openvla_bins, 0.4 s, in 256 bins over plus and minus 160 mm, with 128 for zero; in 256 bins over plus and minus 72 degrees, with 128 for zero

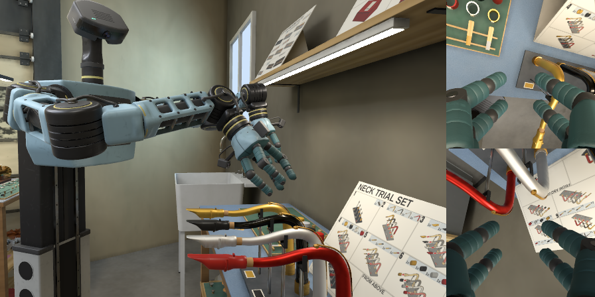R 116 69 697, 58 76 -29, 51 -6 86, 45, tips 18 -31 131, 19 31 131, -19 31 131, -19 -31 131. L 142 38 1061, 20 97 -11, 35 -18 -92, 30, tips 18 23 131, 19 -23 131, -19 -23 131, -19 23 131. Base. Camera 427, 1 -100 -7

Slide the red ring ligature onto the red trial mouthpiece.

128 128 129 128 128 128 103 128 128 128 128 128 128 128 128 128 128 128 128 128 128 129 128 128 128 70 128 128 128 128 128 128 128 128 128 128 128 128 118 217 147
